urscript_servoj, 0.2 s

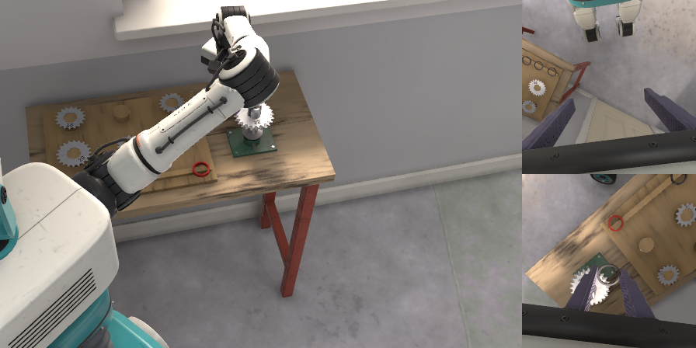R joints 37 134 -74 94 -54 66 -138, 128 -676 187, 1 1 -100, 100 9 1, 41. L joints 141 3 -106 79 -38 91 -111, 370 -37 394, 0 0 -100, 0 100 0, 128. Torso joints 331. Camera -546 210 1403, 32 -51 -80, -79 -61 7
servoj([0.6486, 2.3366, -1.2840, 1.6333, -0.9375, 1.1463, -2.4148]) # right
rq_move(172) # right
servoj([2.4577, 0.0532, -1.8503, 1.3794, -0.6674, 1.5841, -1.9401]) # left
rq_move(0) # left
set_torso([0.331])

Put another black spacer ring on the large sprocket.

servoj([0.6733, 2.2651, -1.3256, 1.4377, -0.9348, 1.1984, -2.5426]) # right
rq_move(198) # right
servoj([2.4579, 0.0520, -1.8505, 1.3784, -0.6673, 1.5851, -1.9401]) # left
